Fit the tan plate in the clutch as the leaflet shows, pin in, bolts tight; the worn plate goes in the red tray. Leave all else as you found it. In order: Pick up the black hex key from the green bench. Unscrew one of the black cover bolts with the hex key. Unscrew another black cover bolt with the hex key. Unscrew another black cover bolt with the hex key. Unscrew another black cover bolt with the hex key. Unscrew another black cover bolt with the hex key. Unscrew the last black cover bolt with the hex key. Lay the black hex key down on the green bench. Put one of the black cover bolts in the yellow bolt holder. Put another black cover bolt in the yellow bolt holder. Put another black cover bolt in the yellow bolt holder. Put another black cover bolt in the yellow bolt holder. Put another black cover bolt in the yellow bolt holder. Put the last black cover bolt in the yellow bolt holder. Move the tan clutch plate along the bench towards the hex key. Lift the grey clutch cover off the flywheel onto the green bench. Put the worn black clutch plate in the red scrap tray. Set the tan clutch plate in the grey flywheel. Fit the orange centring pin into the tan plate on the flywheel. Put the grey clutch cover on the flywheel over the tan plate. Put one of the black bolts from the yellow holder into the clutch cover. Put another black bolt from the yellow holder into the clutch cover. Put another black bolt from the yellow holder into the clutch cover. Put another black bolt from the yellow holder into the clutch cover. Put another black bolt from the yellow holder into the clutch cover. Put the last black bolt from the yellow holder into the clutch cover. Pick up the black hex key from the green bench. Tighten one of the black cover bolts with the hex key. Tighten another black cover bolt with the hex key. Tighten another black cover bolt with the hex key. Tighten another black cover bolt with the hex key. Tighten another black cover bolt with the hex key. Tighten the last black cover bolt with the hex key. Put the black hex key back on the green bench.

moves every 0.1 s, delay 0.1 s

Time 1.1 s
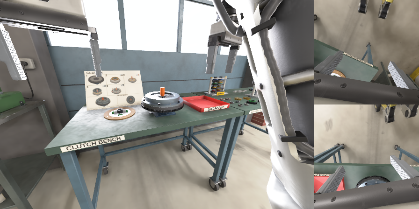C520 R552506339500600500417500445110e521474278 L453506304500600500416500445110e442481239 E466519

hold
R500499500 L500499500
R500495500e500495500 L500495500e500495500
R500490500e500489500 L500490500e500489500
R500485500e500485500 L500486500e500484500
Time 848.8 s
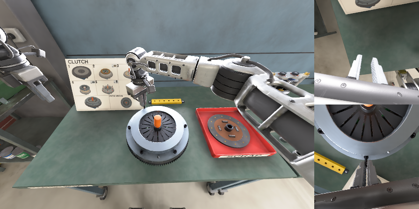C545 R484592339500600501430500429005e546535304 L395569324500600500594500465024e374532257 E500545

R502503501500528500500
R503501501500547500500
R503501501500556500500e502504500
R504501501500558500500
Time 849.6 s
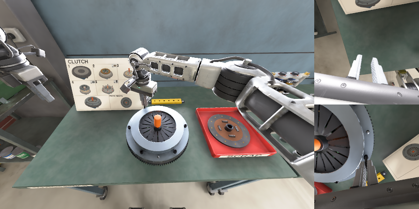C545 R486592339500600500423500564005e549537304 L395569324500600500594500465024e374532257 E500545

R502500497499558500500
R501500497499558500500e503506499
R500500496500558500500
R500500496500558500500
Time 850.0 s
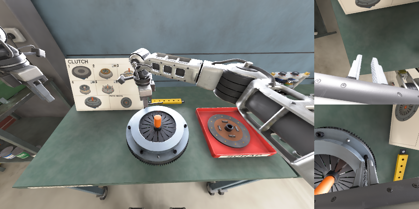C545 R487592338500600500489500599005e550538304 L395569324500600500594500465024e374532257 E500545

R499500497499558500500
R498500497499558500500
R497500497500558500500
R497500498500558500500
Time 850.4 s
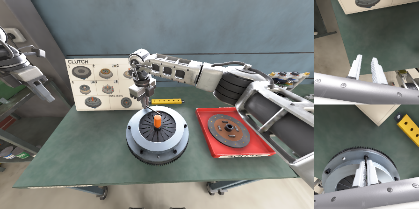C545 R486593337500600500577500564005e550540304 L395569324500600500594500465024e374532257 E500545

R497500499500558501500
R496500499500558501500
R496500500500558500500
R496500501500558500500e494506499
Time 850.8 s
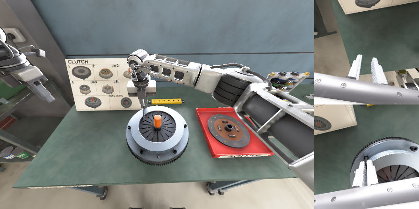C545 R485593336500600500598500482005e549541304 L395569324500600500594500465024e374532257 E500545

R497500502500558500500e496508498
R497500503500558501500
R498500503500558500500
R498500503500554500500
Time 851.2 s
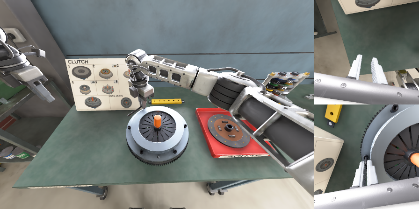C545 R483593337499600500558500419005e547544303 L395569324500600500594500465024e374532257 E500545

R499498502500533500500
R500495501
R500494500500500500500
R500495499500489500500
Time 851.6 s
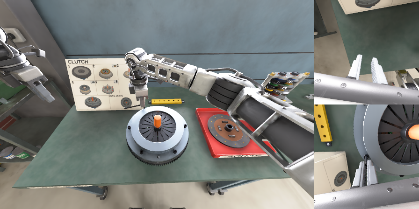C545 R483591338500600500522500403005e546544303 L395569324500600500594500465024e374532257 E500545

R501498498500467500500
R502500497500449500500
R502500497500442500500
R503500498501442500500
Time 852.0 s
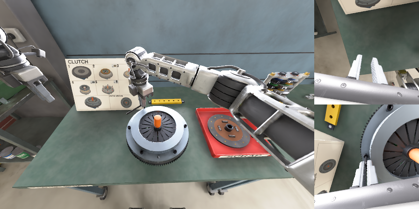C545 R484591337500600500570500429005e547542303 L395569324500600500594500465024e374532257 E500545

R503501499500442500500
R503500499500442500500
R504500500500442500500
R504500501500441500500
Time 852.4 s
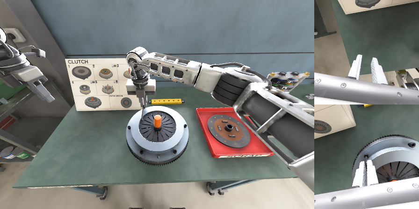C545 R485591336500600500598500519005e549540304 L395569324500600500594500465024e374532257 E500545

R503500502500441500500
R503500502500442500500
R502500503500442500500
R501500503500442500500
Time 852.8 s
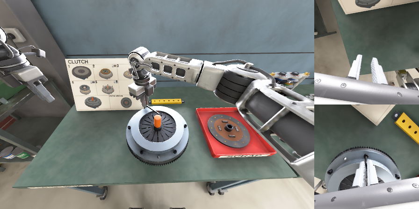C545 R487591337500600500547500588005e550538304 L395569324500600500594500465024e374532257 E500545

R500501503500441500500
R500501503500441500500
R499500504500442500500
R499500504500442500500
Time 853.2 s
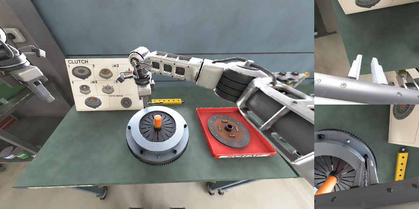C545 R486591339500600500462500592005e549537304 L395569324500600500594500465024e374532257 E500545

R498500503500441500500
R497500502500441500500
R497500501500442500500
R497500501500442500500
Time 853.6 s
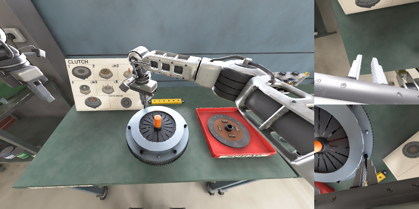C545 R485591340500600500404500529005e548536304 L395569324500600500594500465024e374532257 E500545

R496500500500441500500
R496500499500441500500
R497501499500442500500
R498501499500451500500
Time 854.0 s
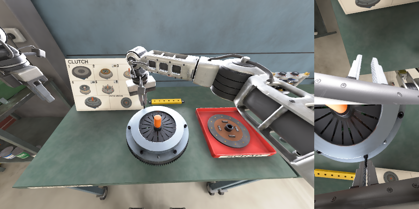C545 R484591339500600500417500444005e546535304 L395569324500600500594500465024e374532257 E500545

R499500499500473500500
hold
hold
hold
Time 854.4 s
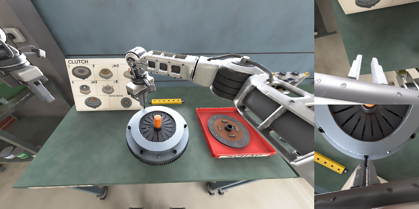C545 R484591339500600500432500426005e546535304 L395569324500600500594500465024e374532257 E500545

R500501500500501500500
R500503500500503500500
R500504500500505500500
R500503500500507500500
R501502501500523501500
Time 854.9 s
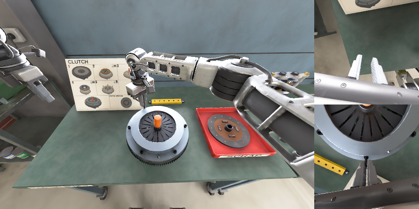C545 R484593339500600500427500431005e546536304 L395569324500600500594500465024e374532257 E500545

R502501501500544501500
R503501501500555500500e502506500
R503501501500558500500
R504501500500558500500
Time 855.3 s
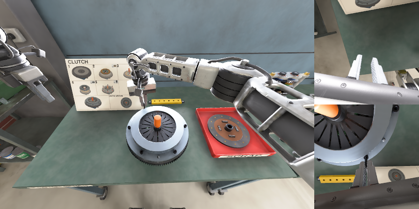C545 R485593340500600500401500489005e547537304 L395569324500600500594500465024e374532257 E500545

R503500499500558500500
R503500498500558500500
R503500498500558500500
R502500497499558500500
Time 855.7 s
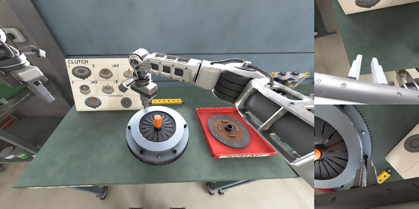C545 R486593339500600500436500577005e549538304 L395569324500600500594500465024e374532257 E500545

R501500497499558500500
R501500496500558500500
R500500496500558500500
R499500496499558500500
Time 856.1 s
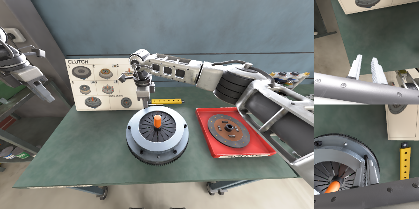C545 R487593338500600500518500598005e550539304 L395569324500600500594500465024e374532257 E500545

R498500497499558500500
R498500497500558500500
R497500498500558500500e498507499
R497500498500558501500
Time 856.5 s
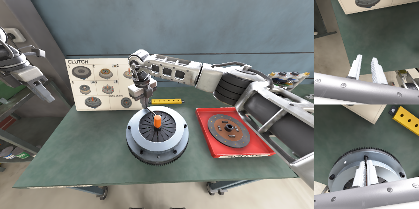C545 R486593336500600500587500549005e549541304 L395569324500600500594500465024e374532257 E500545

R496500499500558501500
R496500500499558500500
R496500501499558500500
R497500501500558500500
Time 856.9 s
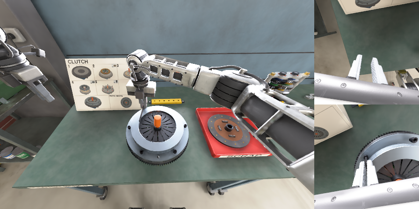C545 R484593336500600499593500464005e548543303 L395569324500600500594500465024e374532257 E500545

R497500502501558500500
R497500503500558500500
R498500503500556500500
R499498502500537500500
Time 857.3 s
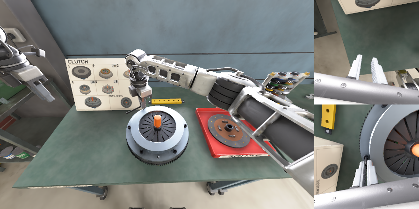C545 R483593337500600500543500410005e547544303 L395569324500600500594500465024e374532257 E500545

R500496501
R500494500500501501500
R500495500500492500500
R501497499500471500500
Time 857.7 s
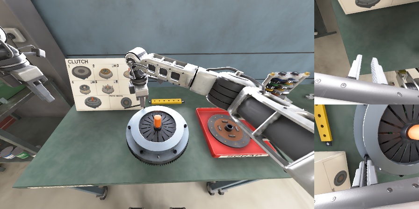C545 R483591338499600500524500403005e546543303 L395569324500600500594500465024e374532257 E500545

R501499497500452500500
R502500497501444500500
R503500498501442500500
R504501498500442500500
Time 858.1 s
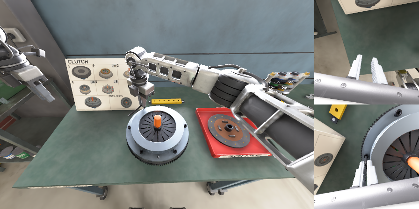C545 R484591336500600500587500451005e548541304 L395569324500600500594500465024e374532257 E500545

R503500499500442500500
R503500500500441500500e503500500
R504500501500441500500
R504501501500442500500
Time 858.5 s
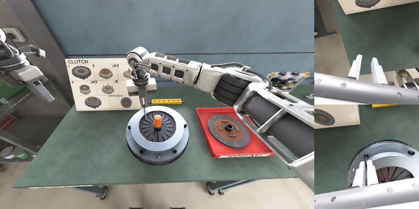C545 R485591336500600500596500526005e549541304 L395569324500600500594500465024e374532257 E500545

R503500502500442500500
R502500503500442500500
R501501503500442500500
R501501503500441500500
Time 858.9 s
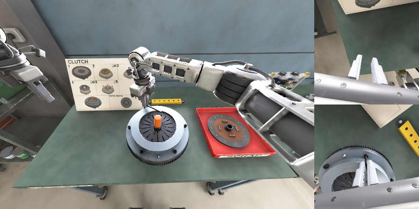C545 R487591337500600499541500591005e550539304 L395569324500600500594500465024e374532257 E500545

R500500504500441500500
R499500504500442500500
R499500503500442500500
R498500502500441501500
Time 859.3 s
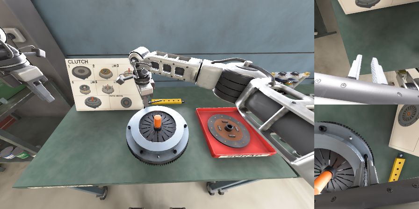C545 R486591339501600500446501584005e549537304 L395569324500600500594500465024e374532257 E500545

R497500502500441500500
R497500502500442500500
R497500501500442500500
R497500500501441500500
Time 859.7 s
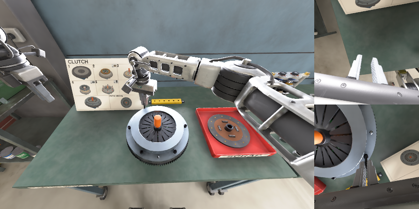C545 R485591340500600500401500512005e548536304 L395569324500600500594500465024e374532257 E500545

R496500500501441500500
R496500499500441500500
R497501498500447500500
R499501499500469500500
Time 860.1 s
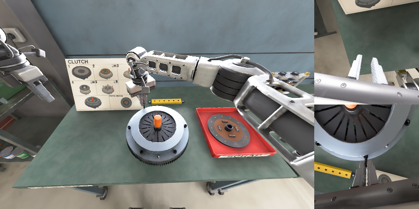C545 R484591339500600500420500439005e547536304 L395569324500600500594500465024e374532257 E500545

R500500500500490500500
hold
R500500500500500500500
hold
R500501500500502500500
R500503500500504500500
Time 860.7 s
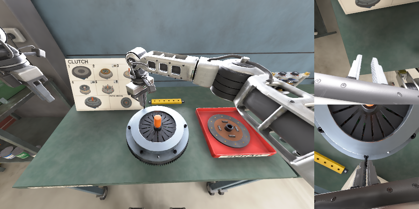C545 R484592339500600501432500426005e546536304 L395569324500600500594500465024e374532257 E500545

R500503500500505500500
R500503500500510500500
R501502501500528500500
R502501501500546500500
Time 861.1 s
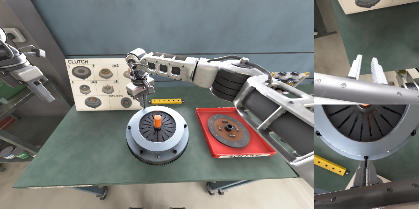C545 R484593339500600501422501437005e546536304 L395569324500600500594500465024e374532257 E500545

R503501501499553501500
R503501500499554501500e504506500
R503501500500554500500
R503501499500554500500
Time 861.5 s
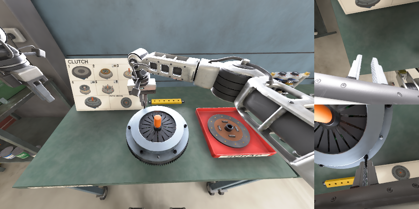C545 R485593340500600500401500512005e548538304 L395569324500600500594500465024e374532257 E500545

R503501498500555500500
R502501498500555500500
R502501497499554500500
R501501497499554500500
